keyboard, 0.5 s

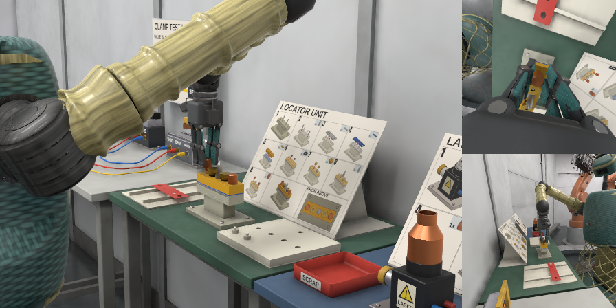R -65 376 1692, 0 100 0, 85 0 53, 23. Camera 520, 0 21 98, 100 0 0

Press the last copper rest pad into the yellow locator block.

> f12 s1 x10
